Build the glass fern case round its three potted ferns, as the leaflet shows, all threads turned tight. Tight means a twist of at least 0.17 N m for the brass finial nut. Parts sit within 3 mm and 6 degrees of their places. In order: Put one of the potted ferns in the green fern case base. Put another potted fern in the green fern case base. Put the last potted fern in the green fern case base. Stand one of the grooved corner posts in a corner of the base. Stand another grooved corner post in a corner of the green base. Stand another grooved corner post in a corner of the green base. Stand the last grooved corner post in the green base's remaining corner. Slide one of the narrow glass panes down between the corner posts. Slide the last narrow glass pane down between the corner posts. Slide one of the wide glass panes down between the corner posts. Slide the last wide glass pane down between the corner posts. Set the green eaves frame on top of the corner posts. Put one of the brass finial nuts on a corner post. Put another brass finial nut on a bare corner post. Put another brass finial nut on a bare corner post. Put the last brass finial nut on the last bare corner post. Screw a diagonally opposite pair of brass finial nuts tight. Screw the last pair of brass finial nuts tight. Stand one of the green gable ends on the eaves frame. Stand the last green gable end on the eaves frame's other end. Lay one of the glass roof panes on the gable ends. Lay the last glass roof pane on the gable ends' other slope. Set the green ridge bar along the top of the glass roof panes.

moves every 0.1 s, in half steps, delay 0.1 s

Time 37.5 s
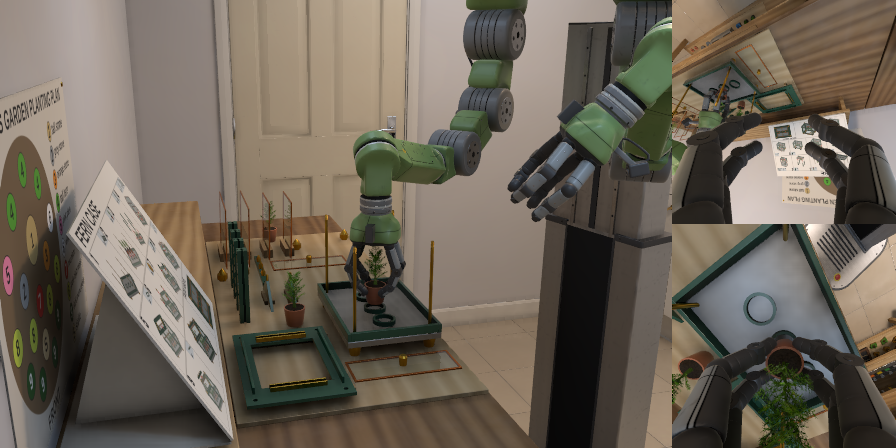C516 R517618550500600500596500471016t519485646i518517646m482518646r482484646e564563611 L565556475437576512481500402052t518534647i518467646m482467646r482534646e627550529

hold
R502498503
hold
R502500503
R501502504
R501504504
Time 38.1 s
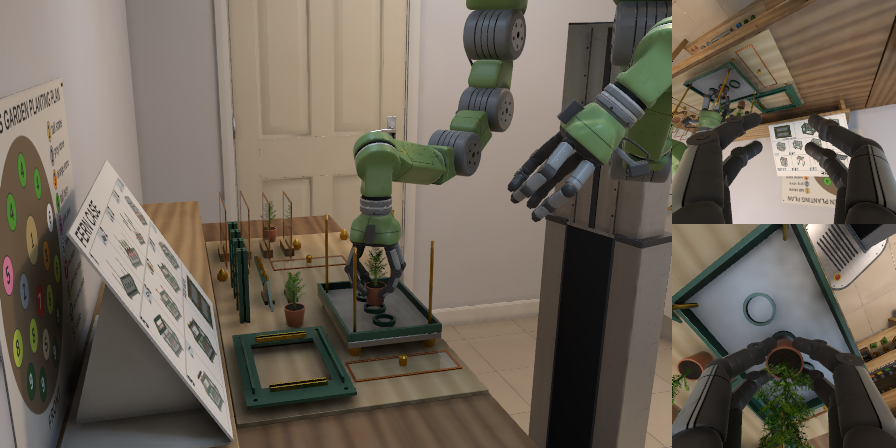C516 R518619550500600500596500471016t519485646i518517646m482518646r482484646e564564611 L565556475437576512481500402052t518534647i518467646m482467646r482534646e627550529

R501504504502500499500
R501506504
R501510504i501484494m501484494r501514495
R501512504
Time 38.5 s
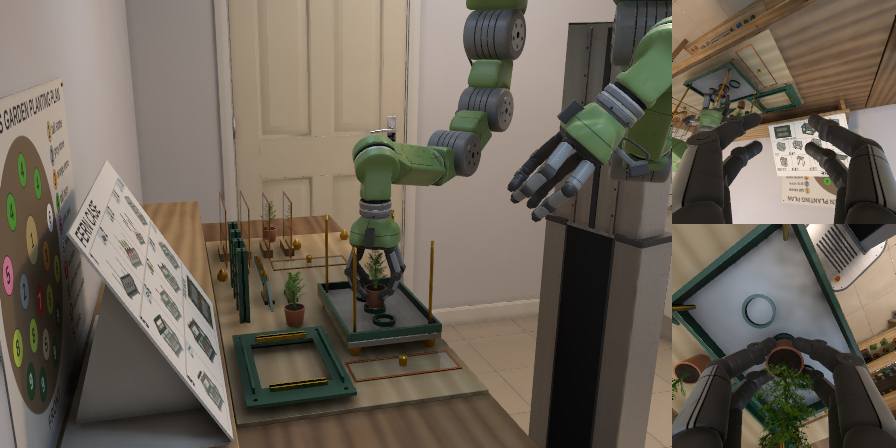C516 R518620550501600501596500471016t519485646i518517646m482518646r482484646e564564611 L565556475437576512481500402052t518534647i518467646m482467646r482534646e627550529

R500510503
R502508503
hold
R502500503
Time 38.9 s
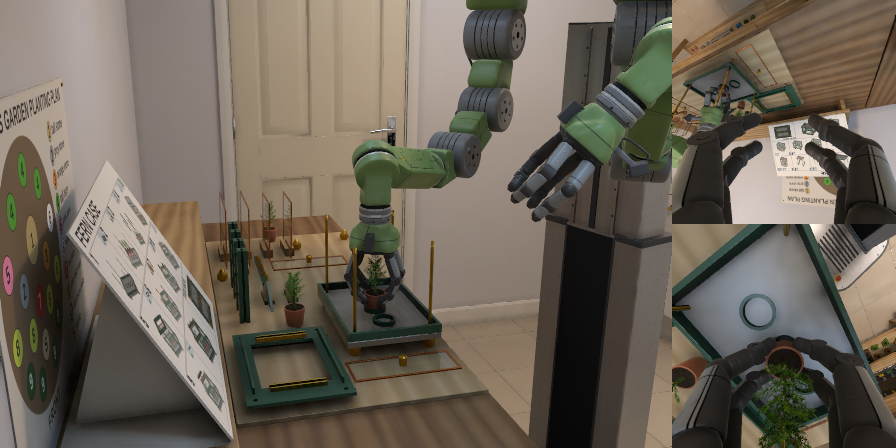C516 R518622550501600501596500471016t519485646i518517646m482518646r482484646e564565611 L565556475437576512481500402052t518534647i518467646m482467646r482534646e627550529

hold
Ri501484494m501484494r501514495
Rt500505498i501492497m501492497r501507497
Rt500501500i500499500m500499500r500501500
Rt500499500i500501500m500501500r500499500
Rt500499500i500502500m500502500r500499500
Rt500498500i500502500m500502500r500498500
Rt500498500i500503500m500503500r500498500
Rt500490500i500508500m500509500r500491500
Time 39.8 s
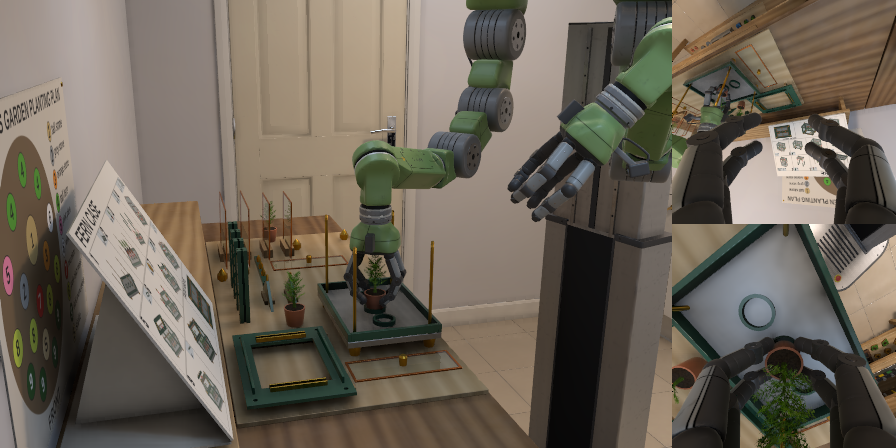C516 R518622550501600501596500471023t519481647i518520646m482521646r482480646e564565611 L565556475437576512481500402052t518534647i518467646m482467646r482534646e627550529

Rt500485500i500513500m500515500r500483500
Rm500511500r500488500
Rr500494500
hold
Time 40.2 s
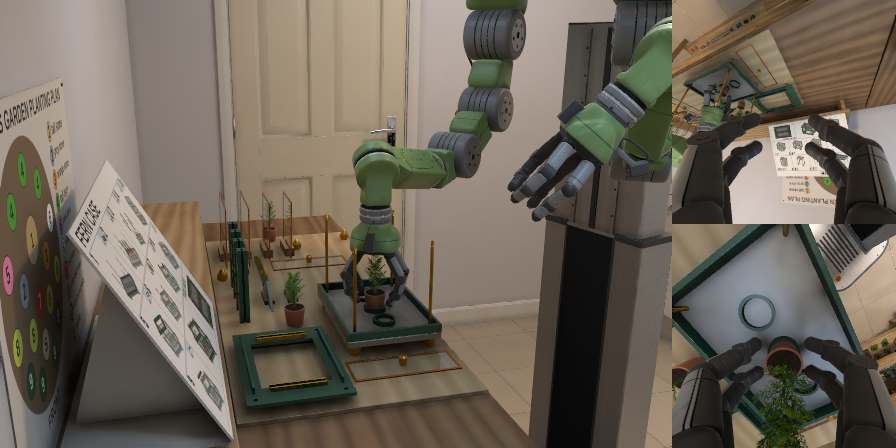C516 R518622550501600501596500471050t519467647i518533646m482534646r482467646e564565611 L566556475437576512481500402052t518534647i518467646m482467646r482534646e627550529

hold
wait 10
R500486503
R500462503
R502434503
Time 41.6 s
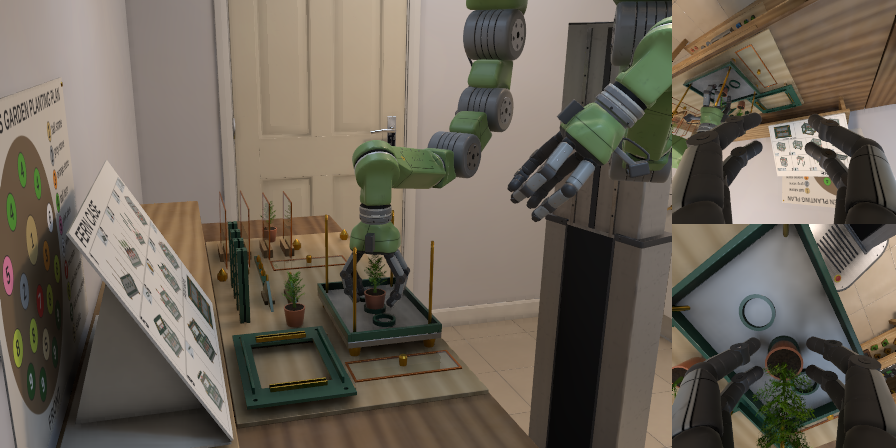C516 R518621550501600501596500471050t519467647i518533646m482534646r482467646e564564611 L565556475437576512481500402052t518534647i518467646m482467646r482534646e627550529

R502412503
R501396504 L502498503
R498392511
R494400529502496499500e493436507
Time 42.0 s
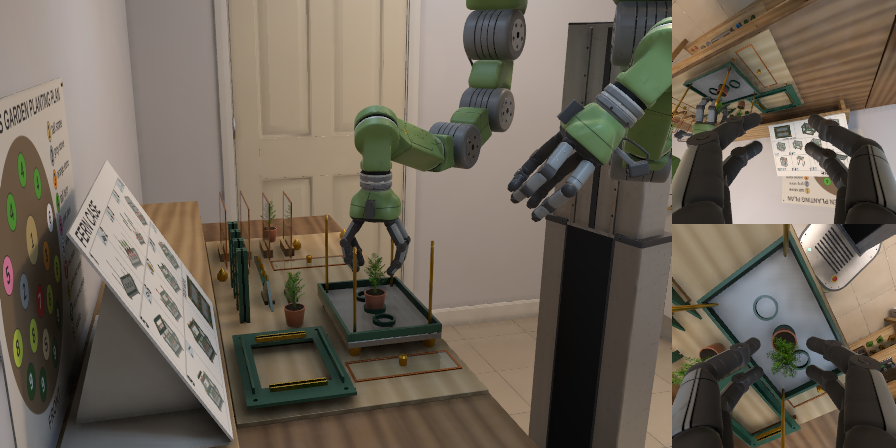C516 R518601551500600500596500471050t519466647i518533646m482534646r482467646e563555610 L566556475437576512481500402052t518534647i518467646m482467646r482534646e627550529

R486416556502494499500e500432527
R479442584500494497500e506446547
R474472602502492499500e509470555
R472490608502492499500e509492555
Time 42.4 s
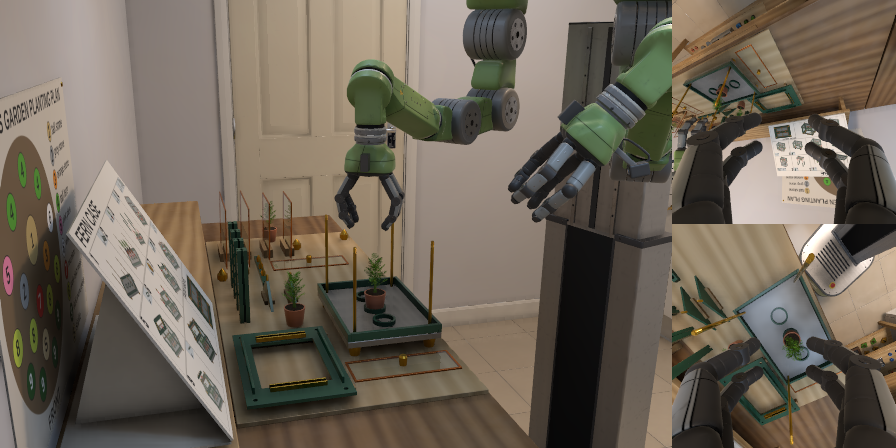C516 R514585564500600500597499475050t519466647i518533646m482534646r482467646e565545620 L566556475437576512481500402052t518534647i518467646m482467646r482534646e627550529

R471498611502492499500
R470500610502490499500e510504549
R472502608503490500500e508508543
R472502608503490500500e506510540
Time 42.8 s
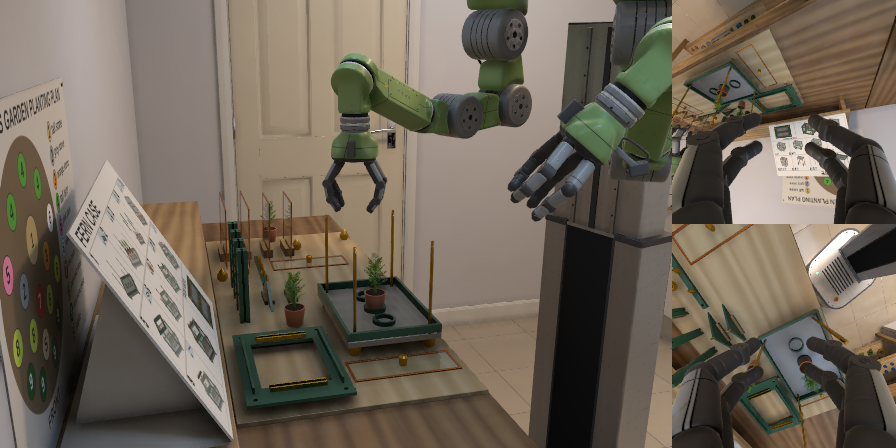C516 R508585584501600499598499481050t519466647i518533646m482534646r482467646e567546628 L566556475437576512481500402052t518534647i518467646m482467646r482534646e627550529

R471500611502488499500e503510535
R471500611502488499500e500504532
R470502610503490500500
R467502609503488500500
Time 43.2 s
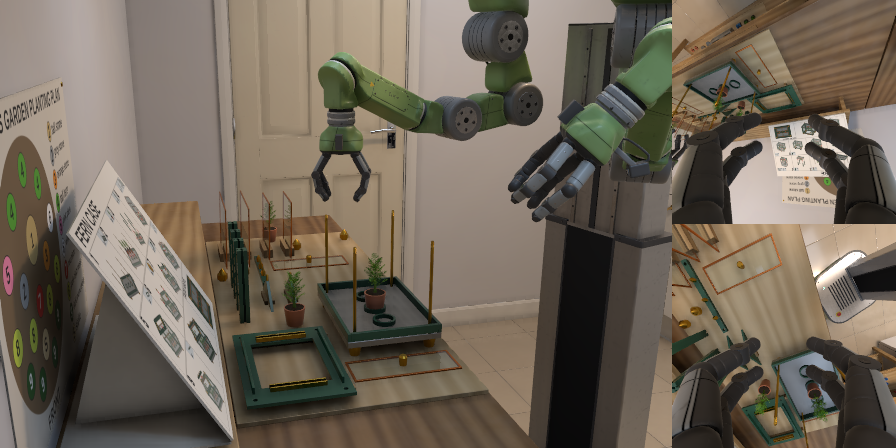C516 R501585610501600499599499490050t519466647i518533646m482534646r482467646e568547638 L566556475437576512481500402052t518534647i518467646m482467646r482534646e627550528

R463500607502488499500
R456500604501488502500
R451500601501488502500
R447500599503488500500
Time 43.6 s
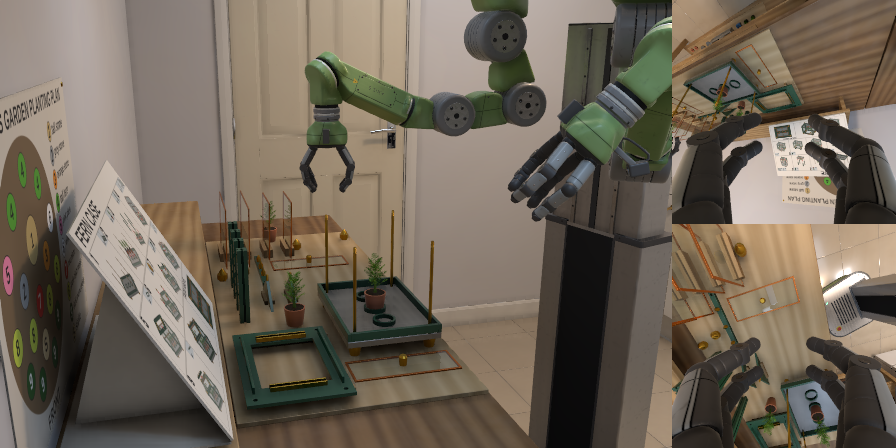C516 R493585630501600499600499497050t519466647i518533646m482534646r482467646e565546642 L566556475437576512481500402052t518534647i518467646m482467646r482534646e627550528

R442500598503488500500
R439500594501488502500
R439498594500490503500
R439498594501490502500
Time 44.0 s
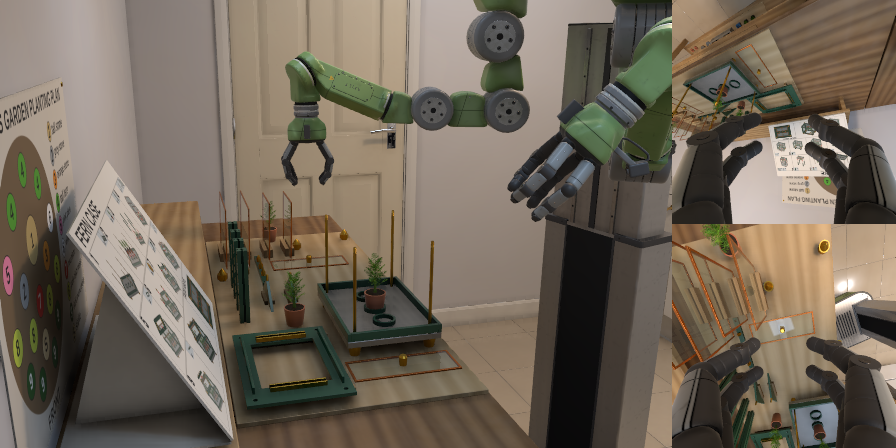C516 R479585653501600500600499507050t519466647i518533646m482534646r482467646e551542650 L565556475437576512481500402052t518534647i518467646m482467646r482534646e627550528

R439498594502490503500
R441498596502490503500
R442498595500490503500
R442504590500490503500
